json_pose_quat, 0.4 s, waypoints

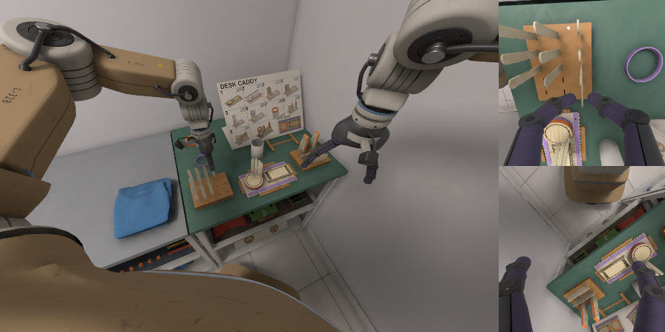R 399 -93 267, 0 0 -100, 0 100 0, 126, tips 0 -74 146, 0 74 147. L 428 292 114, 0 0 -100, 75 66 0, 14, tips 0 15 146, 0 -15 146. Base. Head 19 50. Camera 94 26 588, 61 21 -77, 32 -95 0
{"right": {"position": [0.399, -0.093, 0.267], "rotation": [0.001, 0.000, -1.000, 0.001], "gripper": 0.126, "thumb": [0.000, -0.074, 0.146], "index": [0.000, 0.074, 0.147]}, "left": {"position": [0.428, 0.292, 0.114], "rotation": [0.001, -0.413, -0.911, 0.002], "gripper": 0.014, "thumb": [0.000, 0.015, 0.146], "index": [0.000, -0.015, 0.146]}, "base": [0.000, 0.000, 0.000], "head": [0.326, 0.872]}

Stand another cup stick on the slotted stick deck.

{"right": {"position": [0.399, -0.094, 0.267]}, "left": {"position": [0.430, 0.290, 0.115], "thumb": [0.000, 0.016, 0.146]}, "head": [0.328, 0.873]}
